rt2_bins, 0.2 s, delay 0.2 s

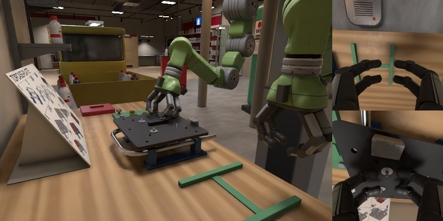R 524 -94 76, 40 10 -91, -24 97 0, 34, tips 18 -25 131, 18 25 131, -18 23 130, -18 -23 131. L 433 311 112, 0 0 -100, -1 100 0, 24, tips 18 20 131, 18 -20 131, -18 -20 131, -18 20 130. Base. Camera 818 536 302, -44 -85 -28, -89 46 0

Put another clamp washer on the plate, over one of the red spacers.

0 119 105 138 128 123 84 193 128 129 128 128 126 128 128 128 128 128 128 128 128 128 128 128 128 128 206 128 128 128 128 128 128 128 128 128 128 128 128 128 128 128
